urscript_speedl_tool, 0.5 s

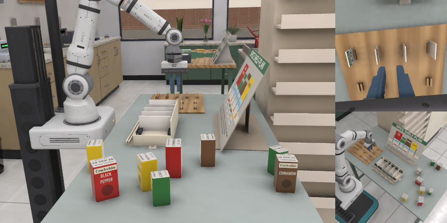R 25 322 1365, 0 100 -1, -100 0 8, 18. Base. Camera 418, -1 30 95, 100 2 0

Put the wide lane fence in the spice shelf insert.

speedl(in_tool([-0.138, -0.049, 0.043, 0.00, 0.01, -0.02]), a=5)
rq_move(214)
set_base([0.000, 0.000, 0.000])
